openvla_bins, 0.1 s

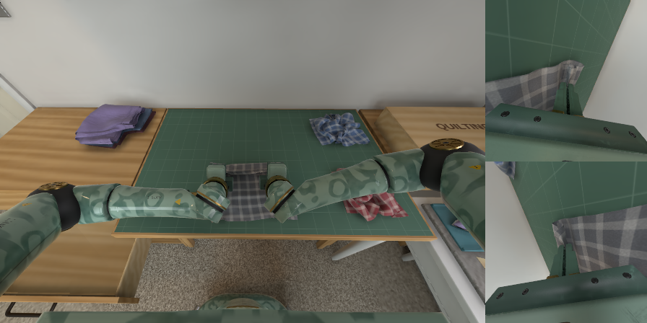R 94 34 605, 0 -27 96, 0 96 27, 2. L -71 38 604, 2 -27 96, 1 -96 -27, 2. Base. Head 0 52. Camera 1322, 0 -62 -78

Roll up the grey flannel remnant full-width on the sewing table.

128 128 128 128 128 127 11 128 128 128 128 128 127 6 128 128 128 128 128
